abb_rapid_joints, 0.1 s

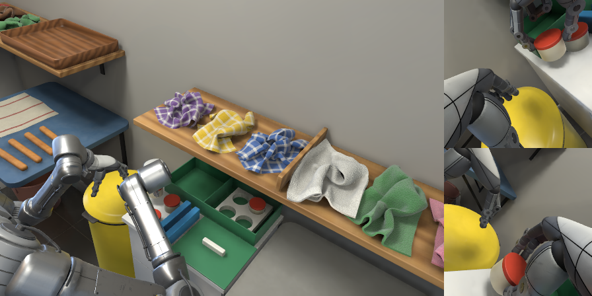R joints 38 38 -45 127 40 -66 16, 571 -32 819, 21 13 -97, 51 83 23, 50, tips 13 16 134, 26 81 135, 7 83 136, -11 45 61. L joints 15 0 -35 133 -16 -115 31, 478 90 788, 0 0 -100, -100 0 0, 104, tips 9 10 133, 25 -112 135, 6 -113 135, -11 -113 131. Torso joints 600. Base. Camera 57 -743 1637, 62 51 -60, 68 -73 7
T_ROB_R: MoveAbsJ [37.7,38.0,-45.2,127.1,39.6,-66.0,16.1], vmax, fine, tool0;
T_ROB_R: g_MoveTo 50.1;
T_ROB_R: Set_thumb [12.9,15.7,134.0];
T_ROB_R: Set_index [25.8,81.5,135.0];
T_ROB_R: Set_middle [6.8,82.6,135.6];
T_ROB_R: Set_ring [-10.7,44.9,61.5];
T_ROB_L: MoveAbsJ [15.5,0.3,-35.1,133.1,-15.8,-115.0,30.5], vmax, fine, tool0;
T_ROB_L: g_MoveTo 103.7;
T_ROB_L: Set_thumb [8.8,10.0,133.1];
T_ROB_L: Set_index [24.9,-112.4,134.9];
T_ROB_L: Set_middle [6.5,-112.6,135.3];
T_ROB_L: Set_ring [-11.4,-113.3,131.3];
Set_torso [600.2];
Set_base [0.0,0.0,0.0];

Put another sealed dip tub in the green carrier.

T_ROB_R: MoveAbsJ [38.2,41.7,-42.3,129.8,42.4,-65.9,15.6], vmax, fine, tool0;
T_ROB_R: g_MoveTo 35.2;
T_ROB_R: Set_thumb [13.8,28.6,132.0];
T_ROB_R: Set_index [25.3,76.5,134.3];
T_ROB_R: Set_middle [6.6,76.1,134.3];
T_ROB_R: Set_ring [-10.7,45.5,60.6];
T_ROB_L: MoveAbsJ [15.4,0.3,-35.2,133.1,-15.8,-115.0,30.6], vmax, fine, tool0;
